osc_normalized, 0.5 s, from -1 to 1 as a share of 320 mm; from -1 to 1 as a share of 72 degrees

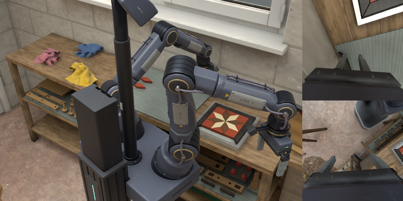R 180 -472 301, -1 0 -100, 44 90 0, 110. L 622 172 77, 13 2 -99, -98 16 -12, 37. Base. Camera -657 -836 1174, 53 60 -60, 73 -68 -3

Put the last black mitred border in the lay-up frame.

[0.000, 0.003, 0.001, 0.000, 0.000, 0.000, -1.00, 0.085, 0.277, -0.039, -0.032, -0.036, 0.247, 0.32, 0.000, 0.000, 0.000]
